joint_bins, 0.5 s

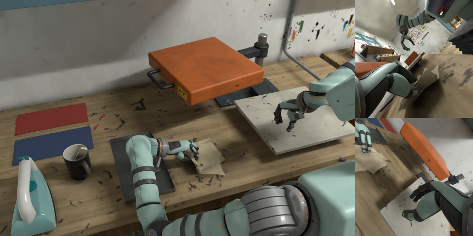R joints 134 54 -97 131 -126 81 -102, 417 -30 153, 0 -1 -100, 98 17 0, 32, tips 13 17 105, 18 61 105, 3 62 105. L joints 32 47 2 88 151 -110 -34, 480 256 34, 0 -55 -83, 0 83 -55, 3, tips 13 -30 105, 18 -46 106, 3 -45 105. Torso joints 185. Camera -271 556 832, 75 -24 -61, -32 -95 -1

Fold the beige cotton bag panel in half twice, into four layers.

128 128 128 128 128 128 128 100 128 128 128 128 128 128 128 128 128 127 132 130 118 134 117 126 0 128 128 128 128 128 128 128 128 128 128
